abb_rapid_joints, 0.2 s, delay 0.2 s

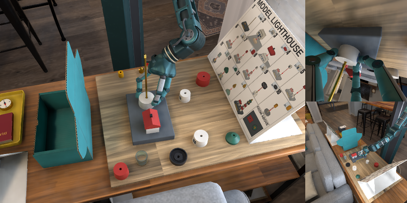R joints 63 25 46 -54 -77 -22, 182 -500 67, -7 -63 -77, 99 -15 4, 39, tips 0 -59 153, 11 7 154, -11 6 155. Torso joints 788. Base. Camera 343 -1026 792, -18 57 -80, 96 29 -1
MoveAbsJ [62.8,25.0,45.6,-54.0,-76.8,-22.2], vmax, fine, tool0;
g_MoveTo 39.4;
Set_thumb [0.0,-58.6,152.6];
Set_index [11.3,6.5,154.3];
Set_middle [-10.7,6.2,154.5];
Set_torso [788.0];
Set_base [0.0,0.0,0.0];

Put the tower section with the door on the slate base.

MoveAbsJ [62.8,25.0,45.6,-53.9,-76.7,-22.2], vmax, fine, tool0;
g_MoveTo 49.2;
Set_thumb [0.0,-67.6,151.6];
Set_index [14.5,7.6,154.3];
Set_middle [-13.9,7.3,154.5];
Set_base [-0.1,0.0,0.0];
